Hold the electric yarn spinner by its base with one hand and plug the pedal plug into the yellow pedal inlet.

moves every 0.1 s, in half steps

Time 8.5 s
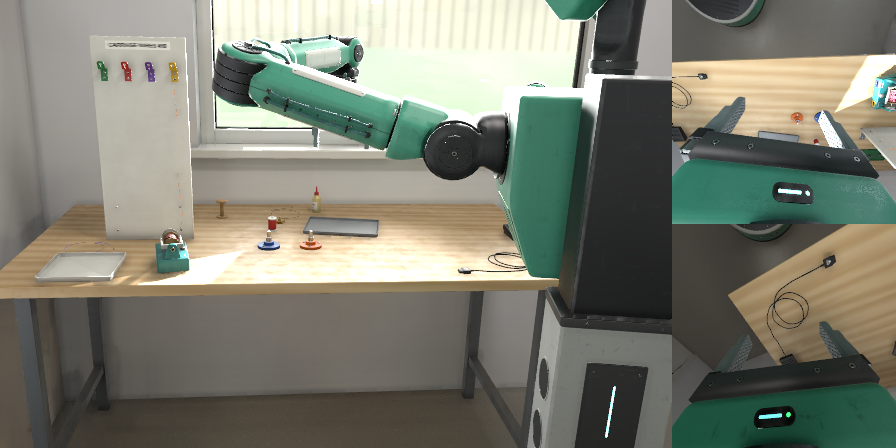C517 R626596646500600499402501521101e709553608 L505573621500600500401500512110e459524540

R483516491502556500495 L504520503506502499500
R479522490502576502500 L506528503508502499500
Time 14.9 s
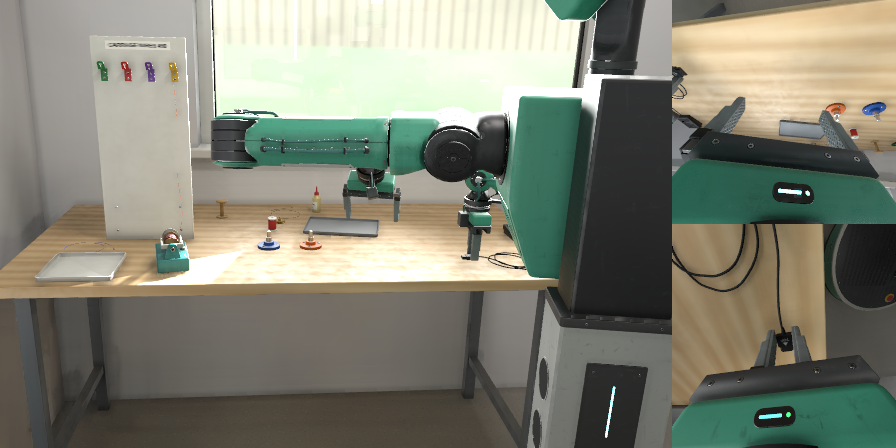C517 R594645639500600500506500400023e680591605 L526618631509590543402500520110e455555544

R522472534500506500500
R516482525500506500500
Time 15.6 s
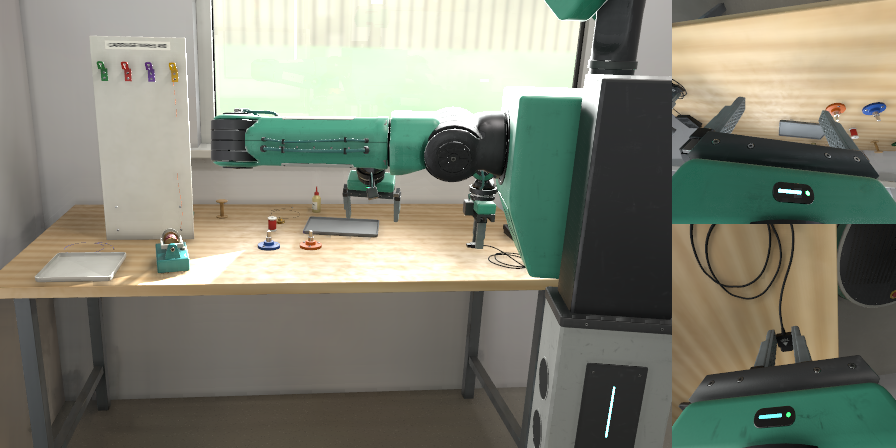C517 R598640645500600501502501400023e682588606 L526618631509590543402500520110e455555544

hold
B502504503
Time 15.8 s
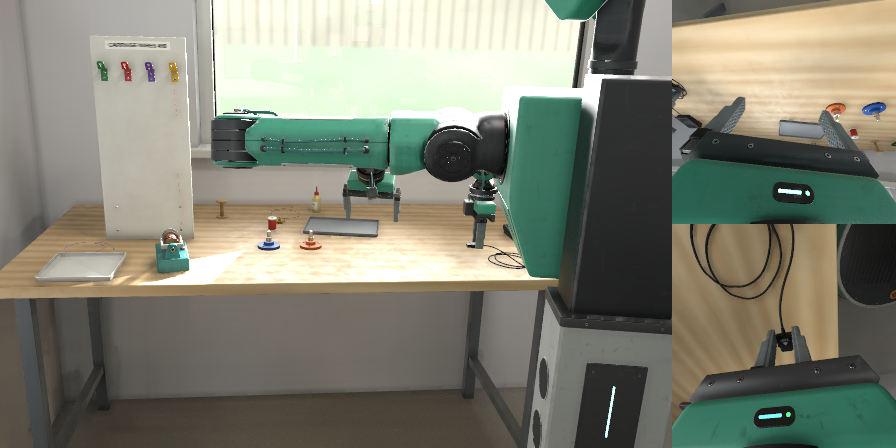C517 R598640645500600501502501400023e682588606 L526618631509590543402500520110e455555544

B505512508
B508521514
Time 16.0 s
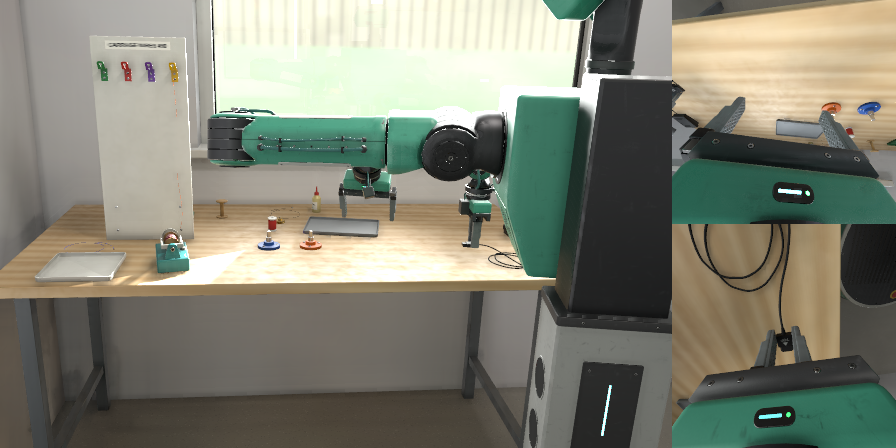C517 R595640646500600501503501400023e679588608 L524618631508590543402500518110e453555543

B512529521
B515537526
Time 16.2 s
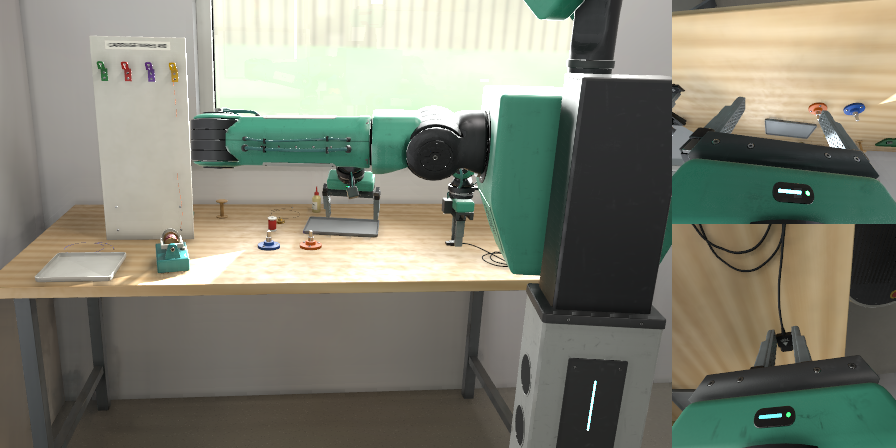C517 R581640649500600501507501400023e670588613 L510618632506590543401500514110e446555541

B517544530
B519550535
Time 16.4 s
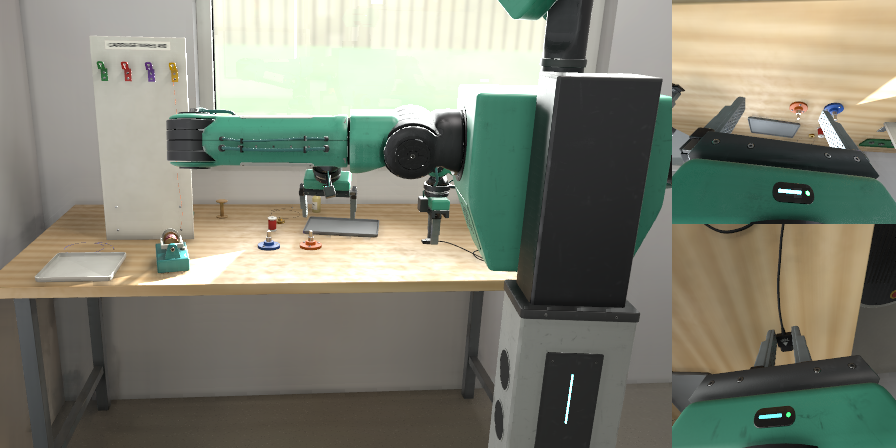C517 R565640653500600501512501401023e655588620 L495618632504590543400500510110e435555539

B521555539
B523559541
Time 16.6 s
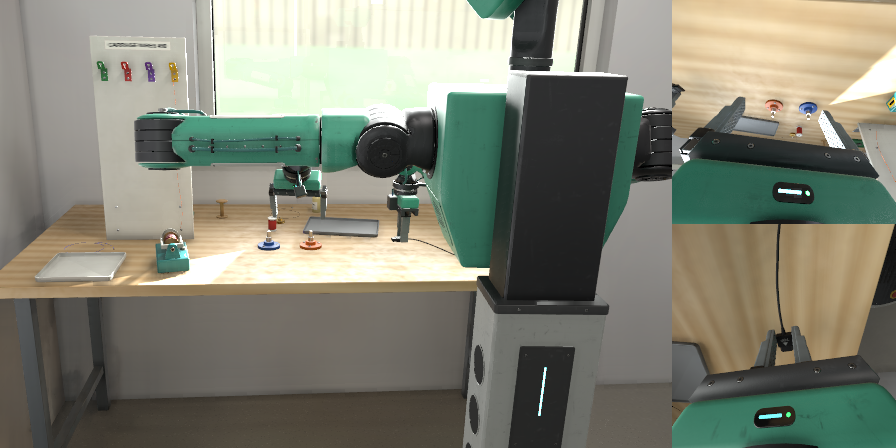C517 R549640655500600501517501401023e637588628 L480618631502590543400500505110e422555534

B523562543
B524564545
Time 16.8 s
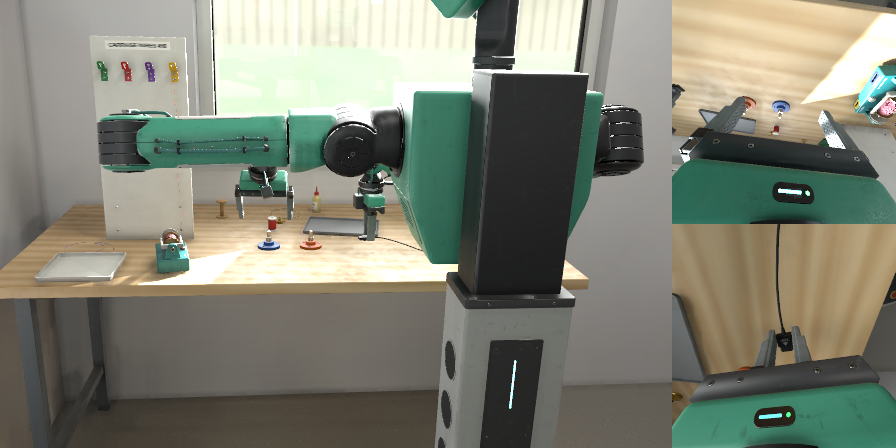C517 R520640657500600500525500403023e617588636 L454618628499590543400500497110e408555528

B525566546
B524564545
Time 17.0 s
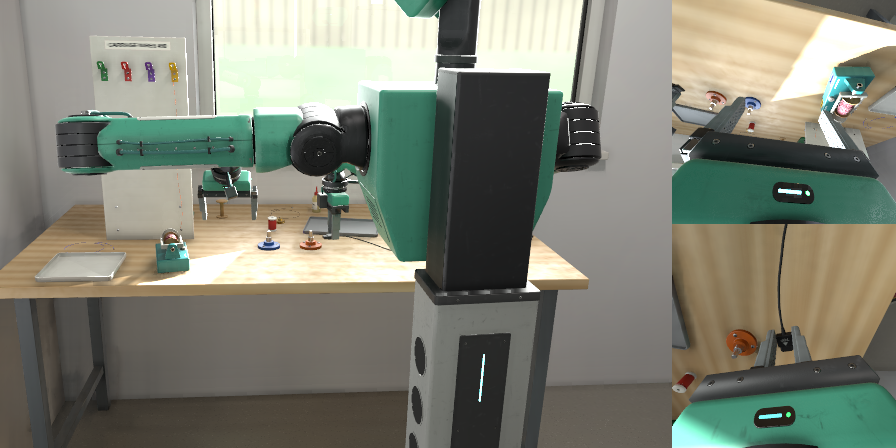C517 R496640658500600501531501405023e594588643 L432619624496590543401500490110e393555521

B523562544
B523560542
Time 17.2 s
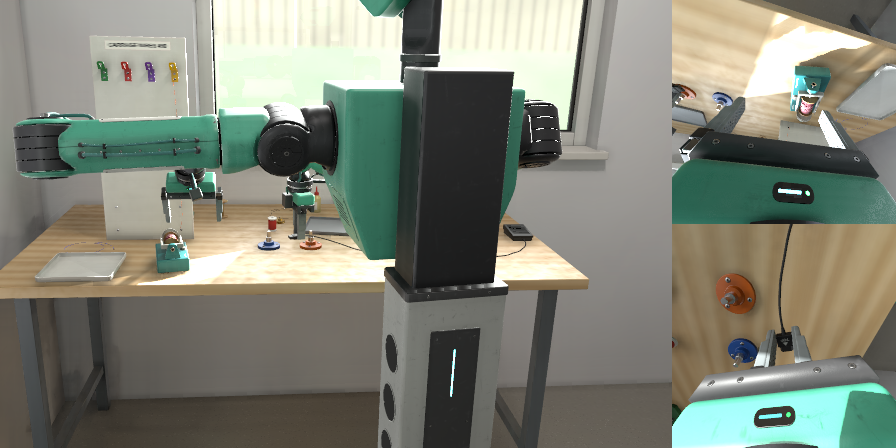C517 R473640656500600501538501407023e571588648 L411618618493590543401500483110e379555513

B521555538
B519550534
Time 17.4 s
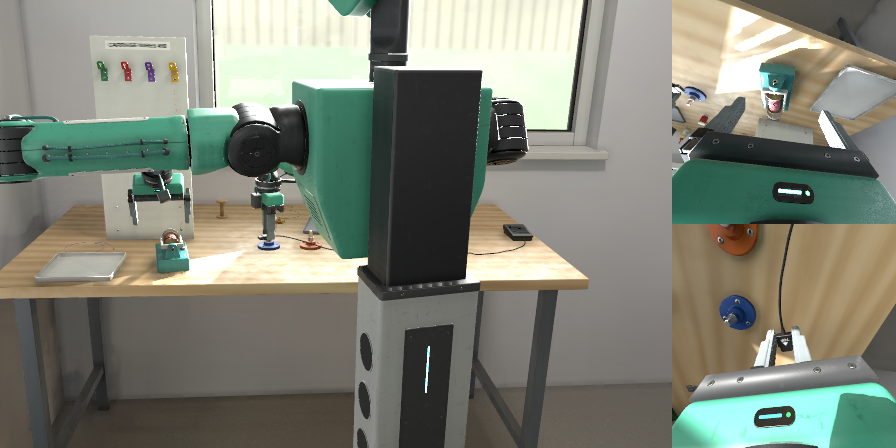C517 R458640654500600501541500409023e551588651 L398619613491590543402500479110e368555505

B517544531
B515537527
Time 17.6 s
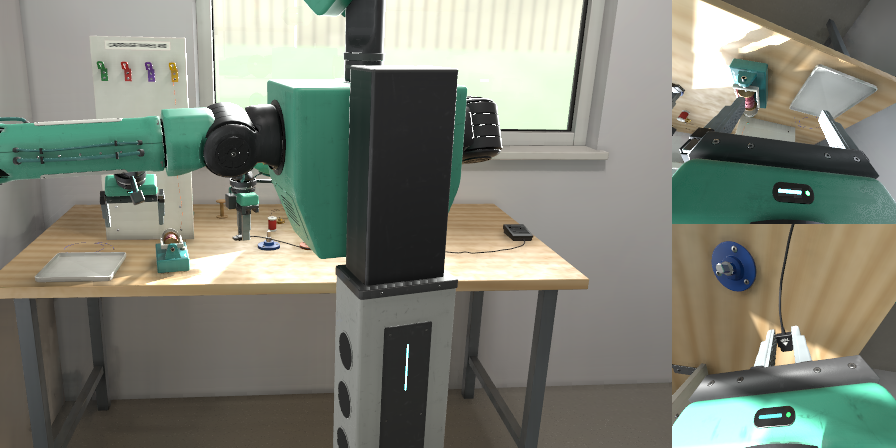C517 R438640651500600501547501412023e535588653 L380619607489590542404500474110e358555498

B512529521
B509521515
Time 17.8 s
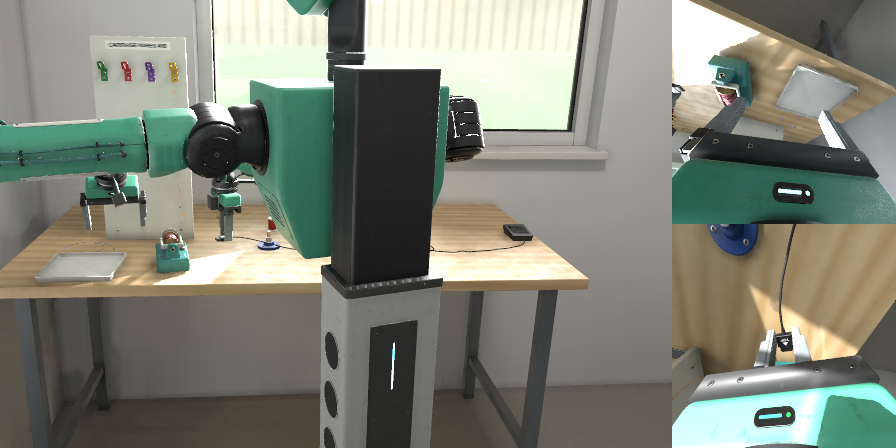C517 R429640649500600501549501413023e524588654 L372618603488590542404500471110e352555493

B505512509
hold
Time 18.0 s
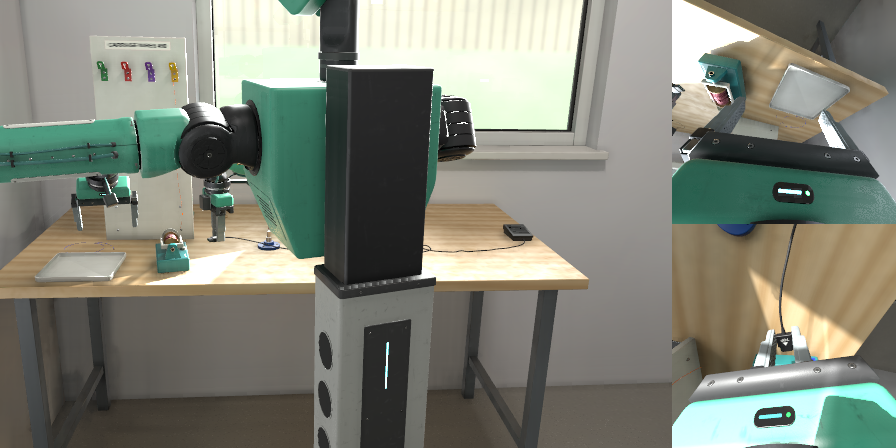C517 R426640648500600501550500413023e519588654 L369619602487590542405501470110e350555491

hold
hold
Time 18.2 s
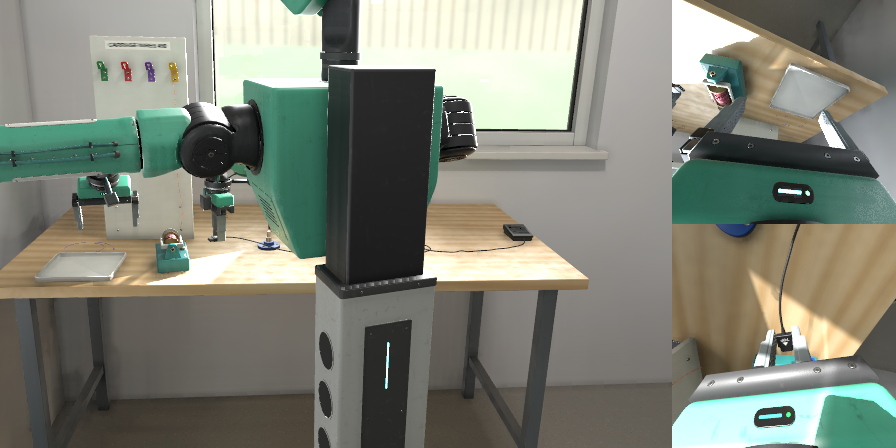C517 R426640648500600501550501413023e518588654 L370618601487590542405500470110e350555491

hold
hold
